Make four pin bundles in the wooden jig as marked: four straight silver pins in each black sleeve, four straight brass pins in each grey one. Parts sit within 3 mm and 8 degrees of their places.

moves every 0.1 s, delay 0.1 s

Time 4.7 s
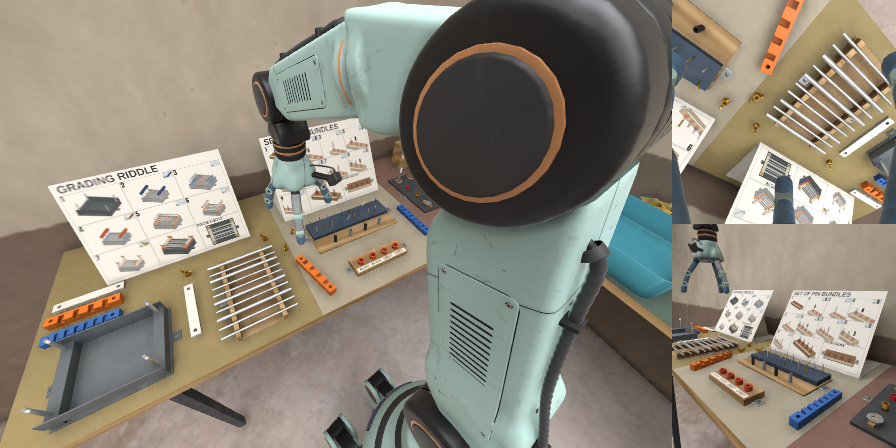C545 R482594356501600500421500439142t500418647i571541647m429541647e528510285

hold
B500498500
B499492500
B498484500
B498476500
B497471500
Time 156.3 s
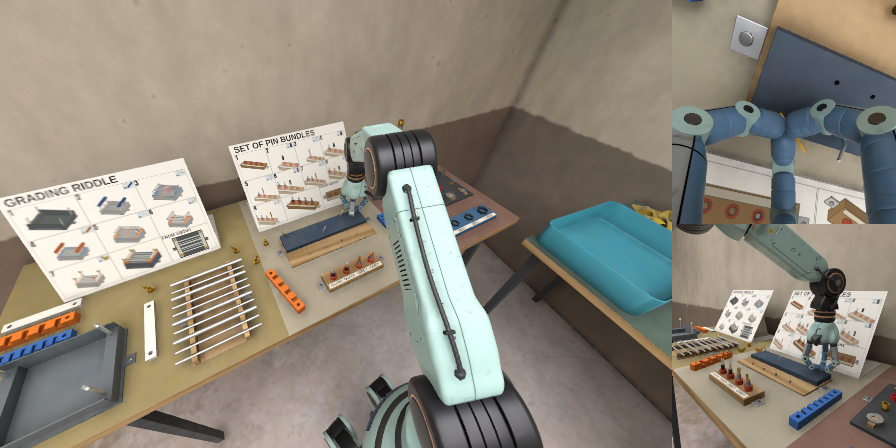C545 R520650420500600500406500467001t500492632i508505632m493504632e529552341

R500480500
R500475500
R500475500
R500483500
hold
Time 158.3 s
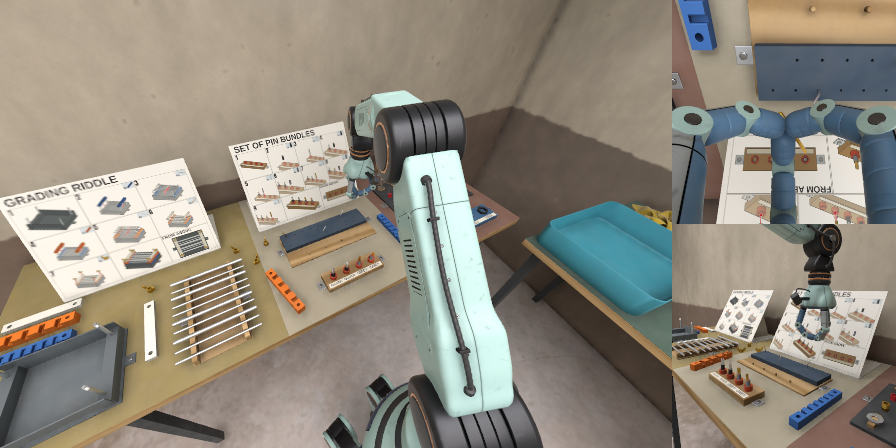C545 R522627412500600500401500512001t500492632i508505632m493504632e530537330

R502499489499519500500
R502499489500519501500
R503499489500518501500
R503500489499518502500
R502500489499519502500
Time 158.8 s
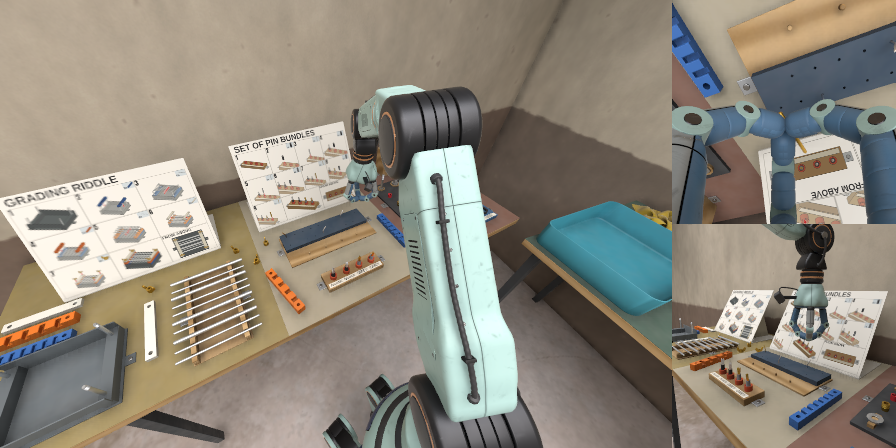C545 R523627406498600500411498545001t500492632i508505632m493504632e531532326

R502499489499519502500
R503499489500518502500
R503500489500518502500
R503500489499518502500
R502500490499518503500
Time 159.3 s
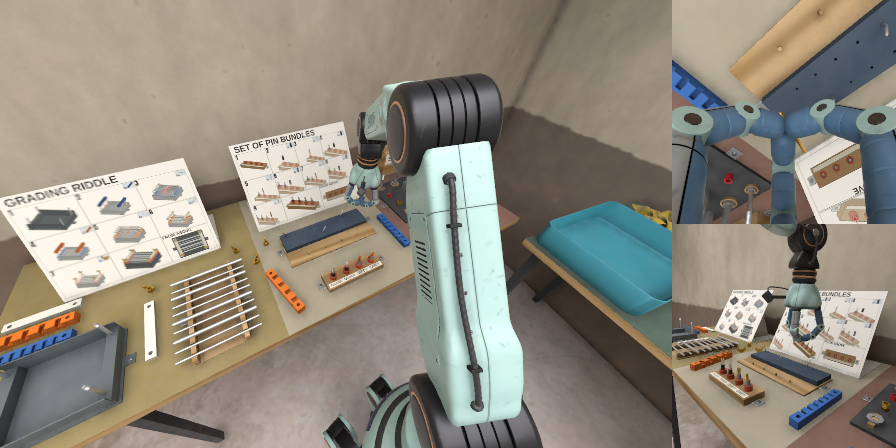C545 R524627400494600501432496573001t500492632i508505632m493504632e532528321

R503500489499518505500
R503499489499517507500
R503500490499516509500
R503500491498515510500
R503500490498515510500
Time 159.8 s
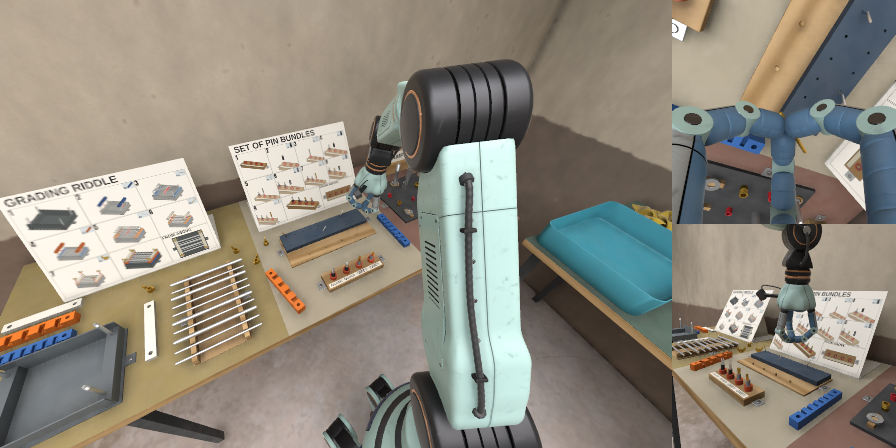C545 R525627395481598503459490591001t500492632i508505632m493504632e536524316

R503500490498516510500
R503500490499516510500
R503500490499515510500
R503500491497514511500
R503500491496513513500
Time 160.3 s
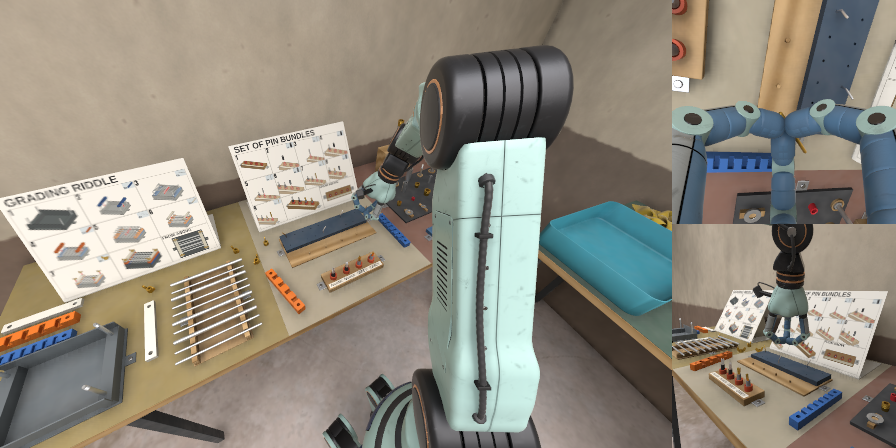C545 R526626390464593507489488599001t500492632i508505632m493504632e539521312

R503501492495513513500
R503500491495512513500
R503501491495512513500
R503501491495513514500
R503501491495512513500
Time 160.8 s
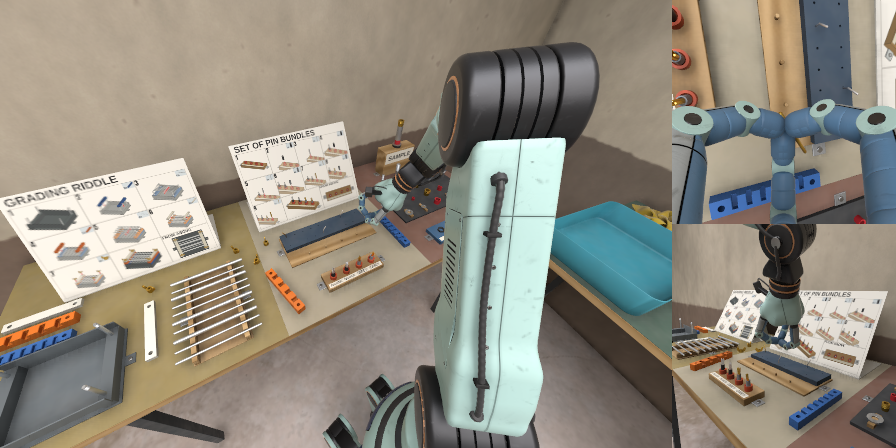C545 R527626385445583511515497599001t500492632i508505632m493503632e544520312

R503500491494512513500
R503500491494511514500
R503501492493510514500
R503501492492509514500
R503501492491508514500
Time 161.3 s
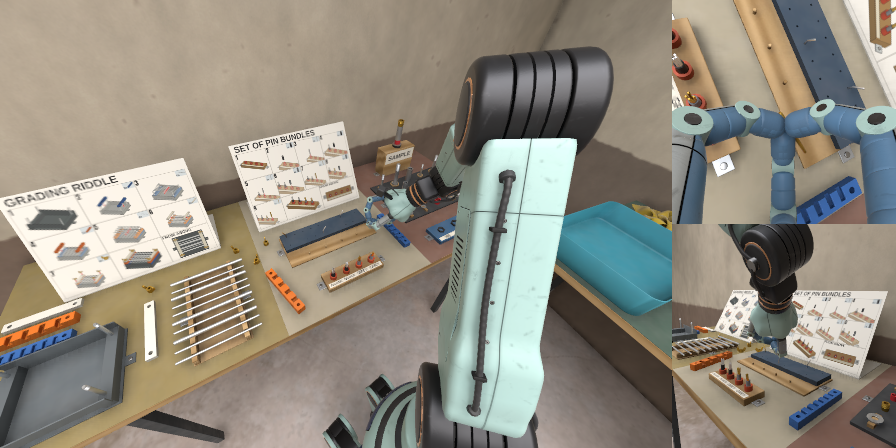C545 R528626380428568515534516593001t500492632i508505632m493503632e549522314

R503501491491508515500
R503502491491508515500
R503501491492508515500
R503501491492508514500
R503501492491508514500
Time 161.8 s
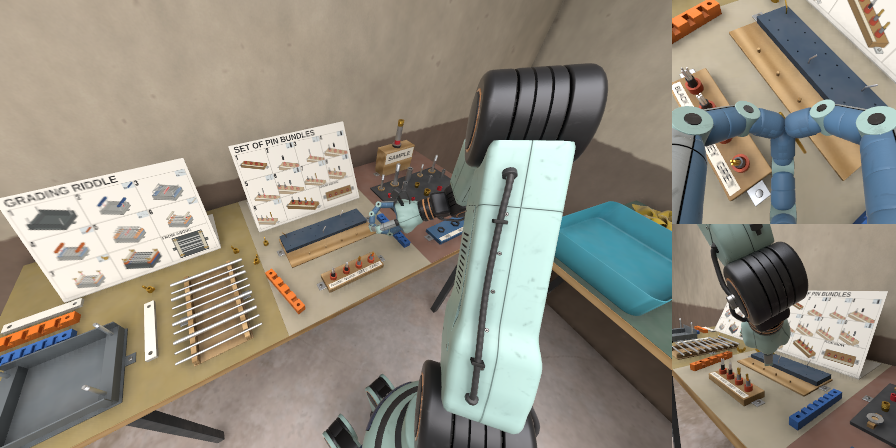C545 R529626375415549518540540583001t500492632i508505632m492503632e555526319

R502502492490507515500
R502501492490505515500
R502501491490503515500
R503501491489503515500
R502502492489503515500
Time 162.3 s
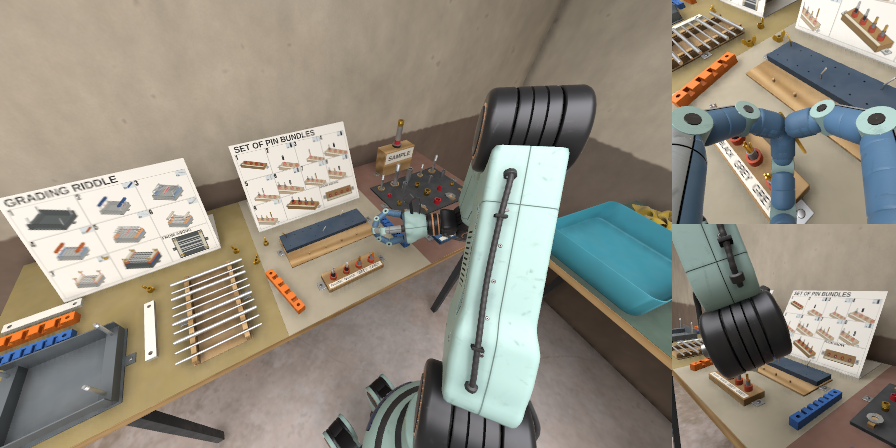C545 R530626371406527519533565568001t500492632i508505632m492503632e562533325

R502502492489503515500
R502502493489502515500
R502502494490502514500
R501503495490503513500
R501505494492502511500
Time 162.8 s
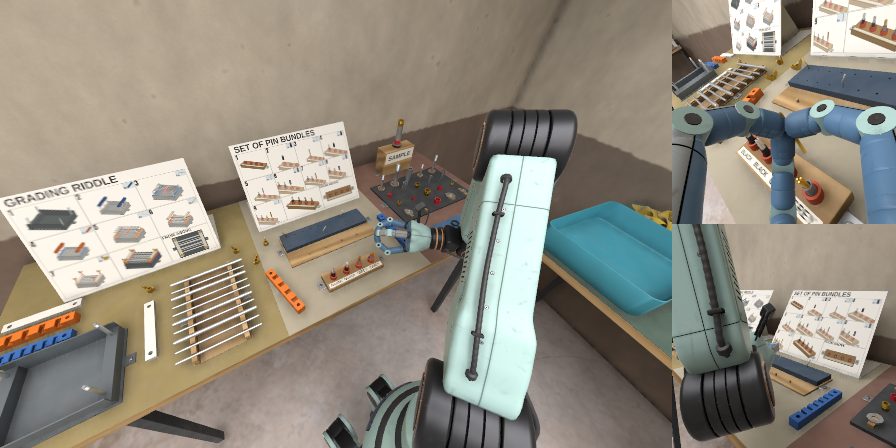C545 R531626367402505521516584552001t500492632i508505632m492503632e568542332

R501507495496501507500
R501510497
R500511498
R500508499
hold
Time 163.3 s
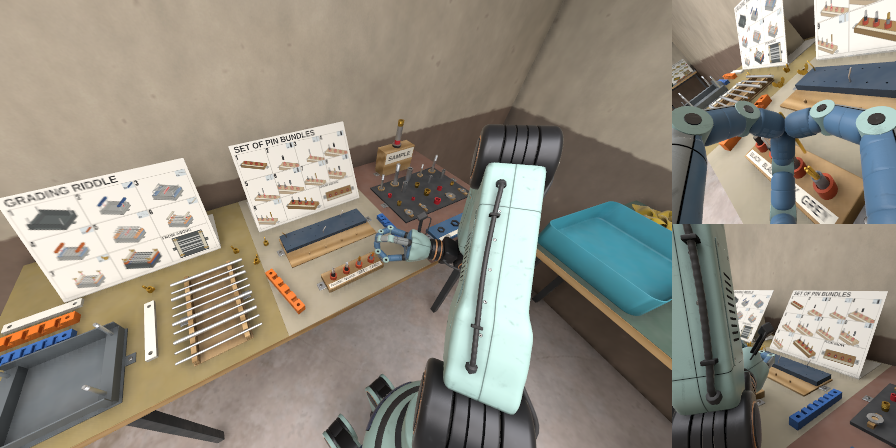C545 R531631366402500522511586549001t500492632i508505632m492503632e571548335

hold
hold
R500502496501500499500
R500505493502500499500
R501506493503500499500
R501508494
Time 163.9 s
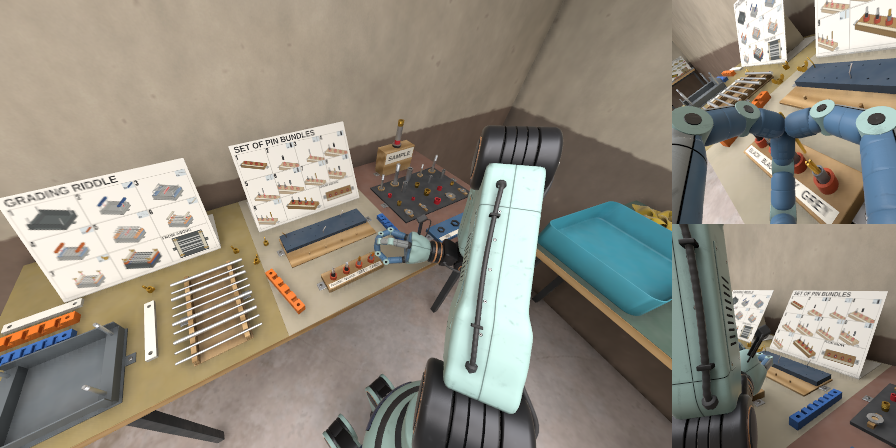C545 R531632364402500522512585551001t500492632i508505632m492503632e572548336

R500509497501500499500
R499510500
R499509502
R499507502
R498504502
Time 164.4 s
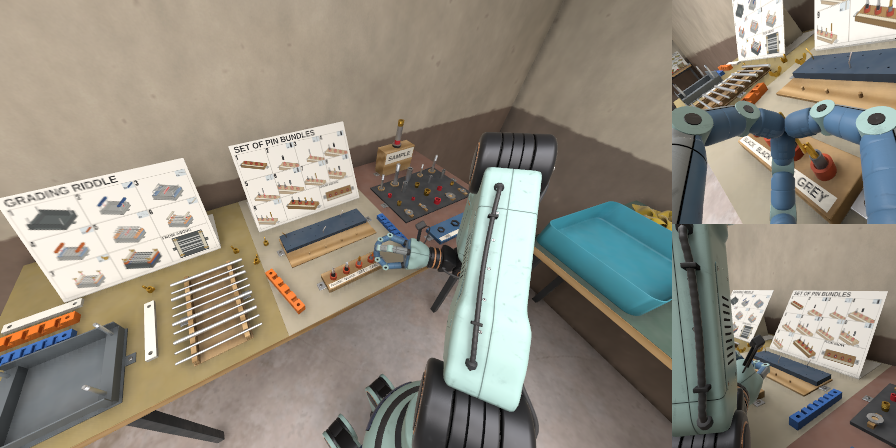C545 R531637363402501522513584552001t500492632i508505632m492503632e573552338

R498502503
R498502503
R498501503
hold
hold
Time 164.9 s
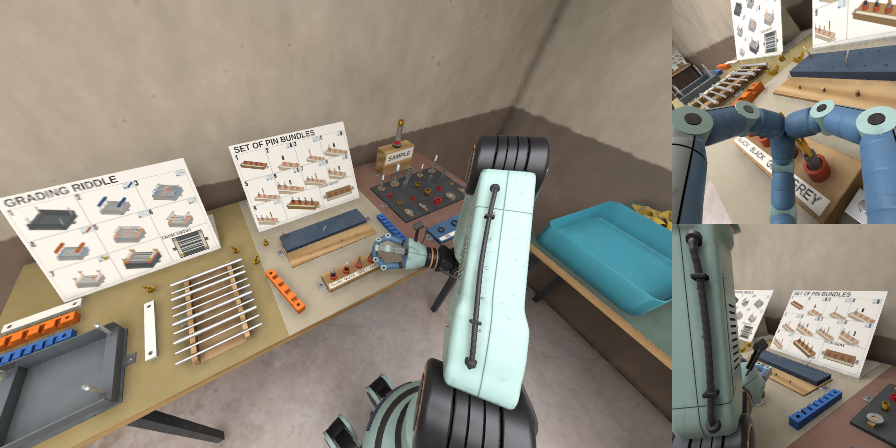C545 R530638364402501522513584552001t500492632i508505632m492503632e572553338

hold
hold
R501502500
R501504500
R500505500
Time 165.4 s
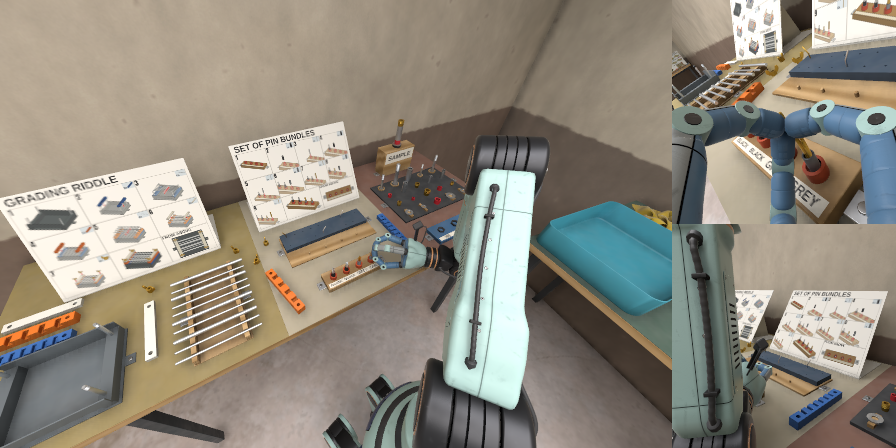C545 R530638364402501522513584552001t500492632i508505632m492503632e572553339

R500505499
R500504499
R500504500
hold
R500501500
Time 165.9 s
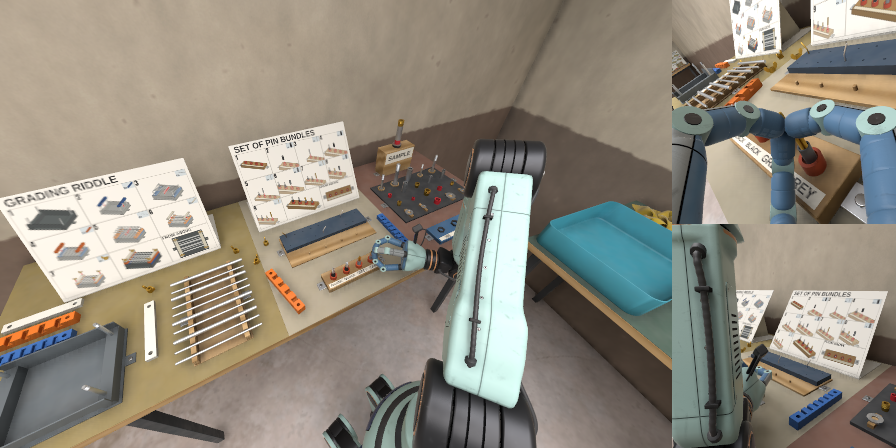C545 R530641364402501522513584552001t500492632i508505632m492503632e573555340

hold
hold
Rt500502499i497498498m504499498
Rt500498500i500500499m500501499
Rt500493500i505502500m495504500
Rt500492501i506503501m493505501
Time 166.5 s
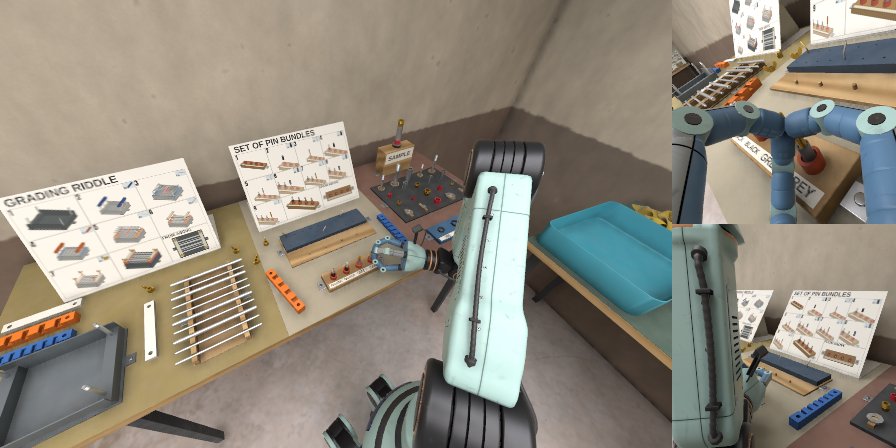C545 R530641364402501522513584552002t500491632i508505632m492504632e573555340

Rm494504501
hold
Rt500499500
hold
hold
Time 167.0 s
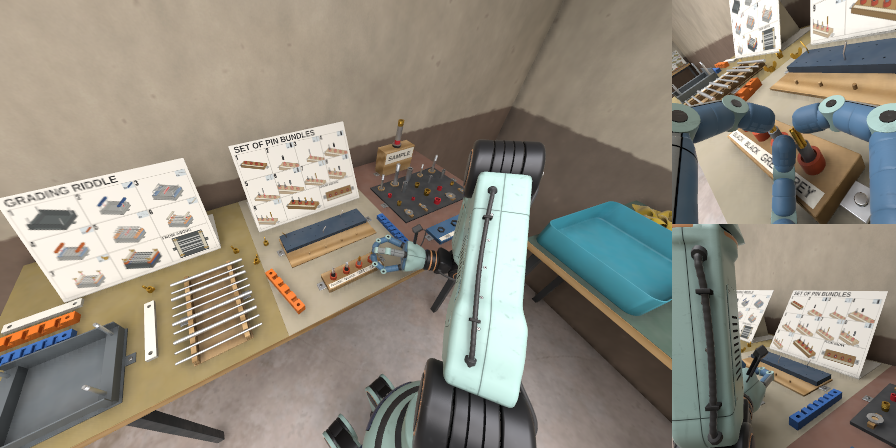C545 R530641364402501522513584552016t500484633i514508633m486508633e573555340

hold
R504500499
R508499498
R508493499
R505485499
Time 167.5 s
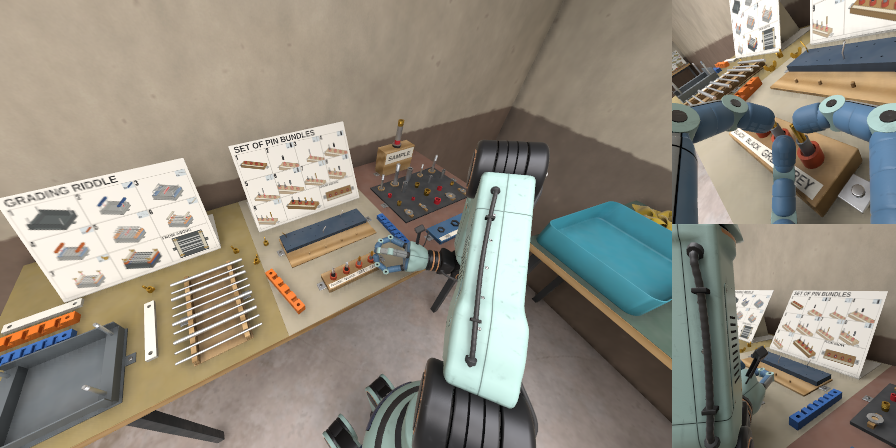C545 R533640364403501522513584552016t500484633i514508633m486508633e574554339

R502473499
R500466499
R497469498500500497500
R495478497498500493500
R494486498497500488500
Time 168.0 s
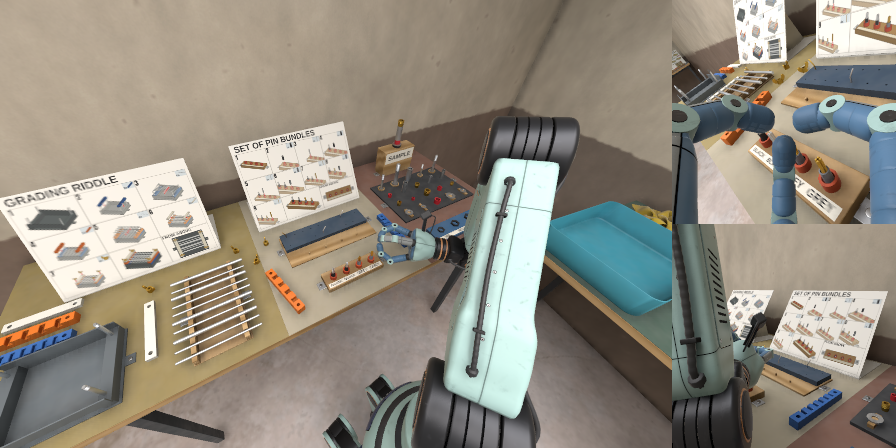C545 R532625363403507522518584551016t500484633i514508633m486508633e569539329

R495491498496500485500
R495493498496500483500
R495494498496500483500
R494494497496500483500
R494494497496501482500
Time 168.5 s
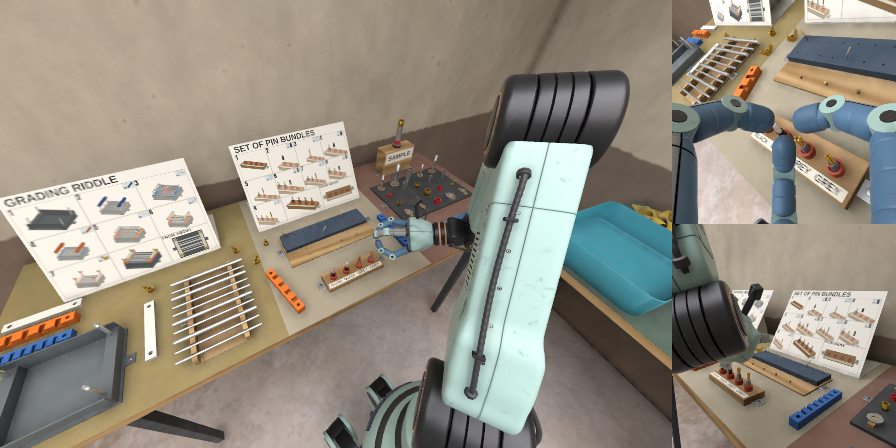C545 R529622362409537521542579545016t500484633i514508633m486508633e558524315

R493494497496501482500
R493494497495500482500
R493495497495500482500
R493495497496501482500
R493495497496501483500
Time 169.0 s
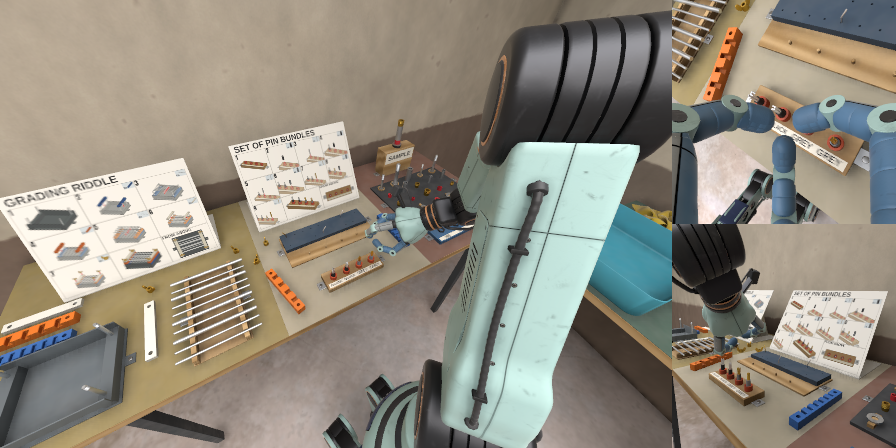C545 R526620360427566518567564538016t500484633i514508633m486508633e545513298

R493495497496500483500
R492495497495500482500
R492494497495501482500
R493495497496501483500
R493496497496500483500
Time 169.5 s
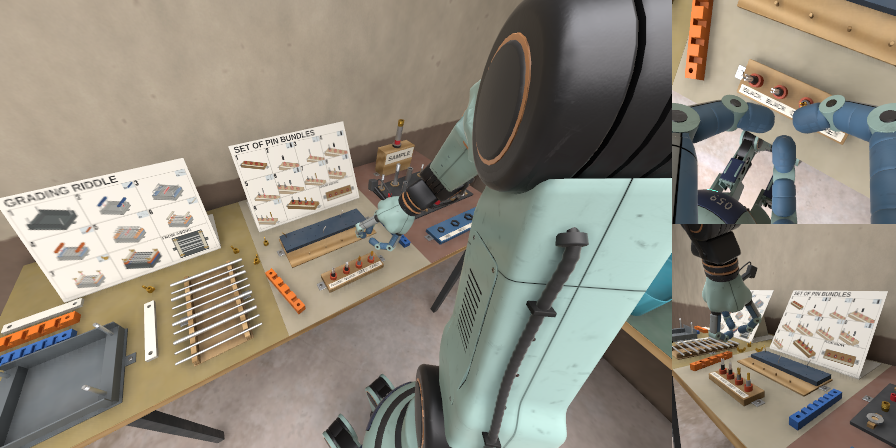C545 R523618358452587512585542533016t500484633i514508633m486508633e537509285

R492496497495500482500
R492495497495501482500
R492495497496501483500
R493496497496500483500
R494496498496500484500
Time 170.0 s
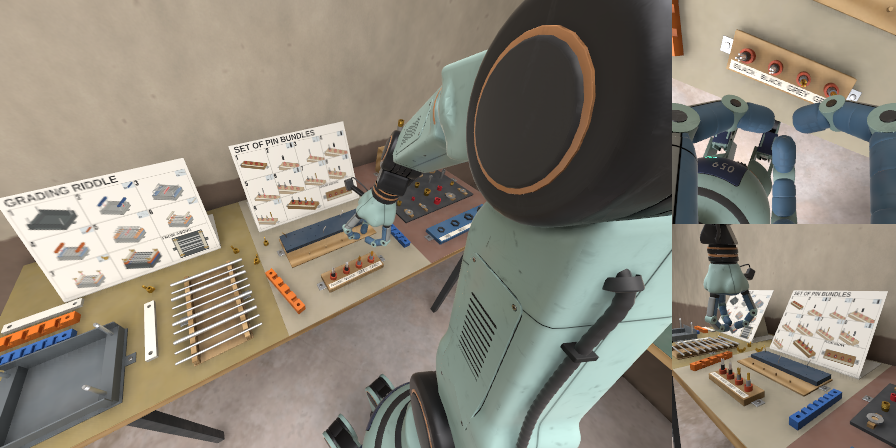C545 R520616357483598504594515531016t500484633i514508633m486508633e535508280

R494497498496501486500
R496498498497501490500
R498499499499500493500
hold
hold
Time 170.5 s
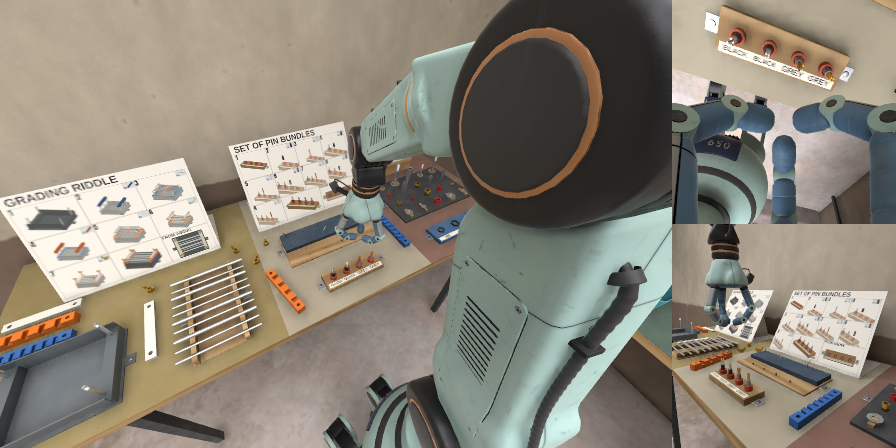C545 R519615356500600501595500530016t500484633i514508633m486508633e534509281

R500500500
hold
hold
hold
hold
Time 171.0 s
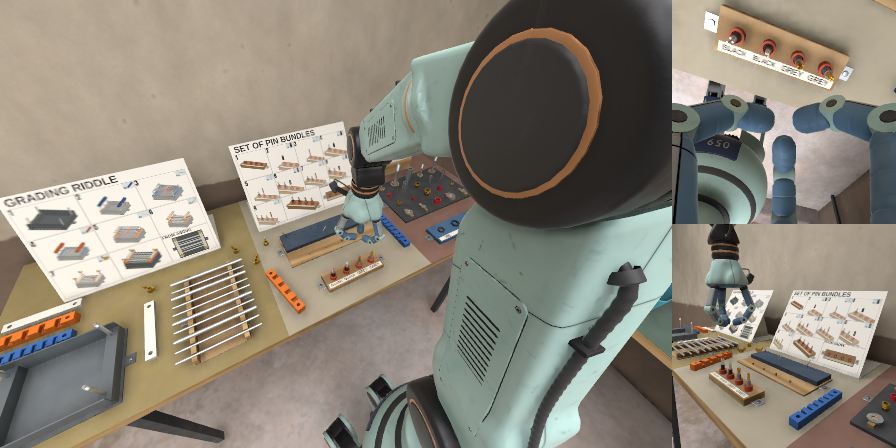C545 R519615356500600501595500530016t500484633i514508633m486508633e534509281

hold
hold
hold
hold
hold
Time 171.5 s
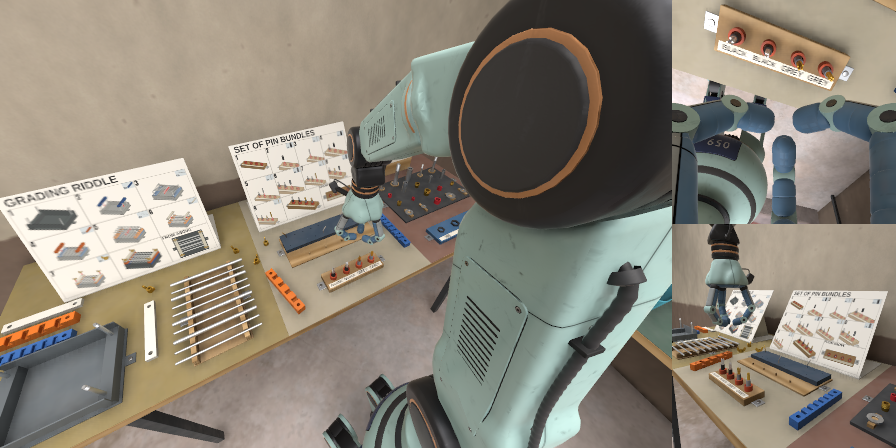C545 R519615356500600501595500530016t500484633i514508633m486508633e534509281

done
